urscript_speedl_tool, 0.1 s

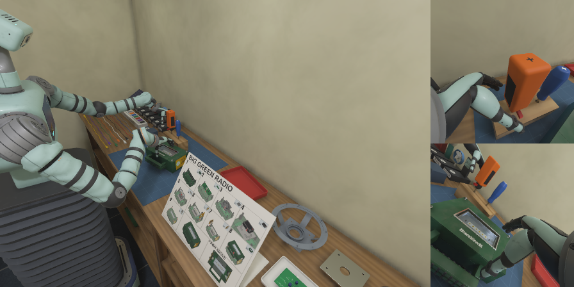R -243 619 947, 8 97 23, 61 -23 76, 81, tips 13 -10 103, 17 89 104, 4 90 105. L -271 601 1243, 35 69 -63, -75 -19 -63, 81, tips 13 8 104, 17 -86 105, 3 -86 106. Base. Camera 738, 2 51 86, 100 -4 0

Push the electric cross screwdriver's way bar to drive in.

speedl(in_tool([-0.081, 0.062, -0.002, 0.26, 0.08, 0.13]), a=5) # right
rq_move(0) # right
set_thumb([0.000, 0.000, 0.000]) # right
set_index([0.000, 0.000, 0.000]) # right
set_middle([0.000, 0.000, 0.000]) # right
speedl(in_tool([-0.003, 0.114, -0.033, 0.17, -0.40, -0.18]), a=5) # left
rq_move(0) # left
set_thumb([0.000, 0.000, 0.000]) # left
set_index([0.000, 0.000, 0.000]) # left
set_middle([0.000, 0.000, 0.000]) # left
set_base([0.000, 0.000, 0.00])
